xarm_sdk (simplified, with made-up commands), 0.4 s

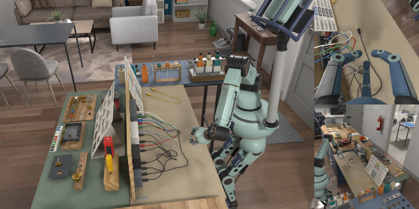R 381 256 958, 29 -68 -68, -25 63 -74, 26, tips 0 -21 147, 18 11 146, -18 10 147. Base. Camera 701 1352 1965, -8 -82 -57, -99 11 -2
arm.set_servo_cartesian([380.7, 256.1, 958.0, -132.5, 0.7, -157.7])
arm.set_gripper_position(157)
arm.move_thumb(0.0, -21.1, 146.5)
arm.move_index(18.2, 10.7, 146.3)
arm.move_middle(-18.5, 10.4, 146.8)
base.move(0.0, 0.0, 0.0)

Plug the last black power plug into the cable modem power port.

arm.set_servo_cartesian([382.8, 147.6, 915.1, -133.0, 0.3, -180.0])
arm.set_gripper_position(155)
arm.move_thumb(0.0, -21.2, 146.5)
arm.move_index(18.2, 10.8, 146.3)
arm.move_middle(-18.7, 10.2, 146.7)
base.move(0.1, 0.0, 0.0)
